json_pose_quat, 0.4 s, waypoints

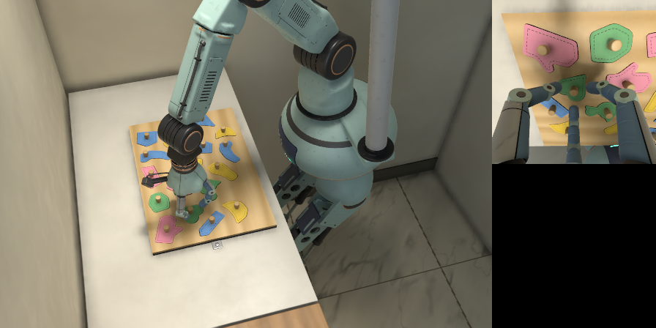R 375 197 44, 0 0 -100, -52 -86 0, 44, tips 0 -30 146, 26 15 146, -26 14 146. Base. Camera 462 1026 1103, -18 -65 -74, -96 27 0
{"arm": {"position": [0.375, 0.197, 0.044], "rotation": [0.002, 0.964, -0.267, -0.001], "gripper": 0.044, "thumb": [0.000, -0.030, 0.146], "index": [0.026, 0.015, 0.146], "middle": [-0.026, 0.014, 0.146]}, "base": [0.000, 0.000, 0.000]}

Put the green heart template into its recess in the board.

{"arm": {"position": [0.340, 0.154, 0.118], "gripper": 0.050, "thumb": [0.000, -0.033, 0.146], "index": [0.029, 0.017, 0.147], "middle": [-0.029, 0.016, 0.146]}}
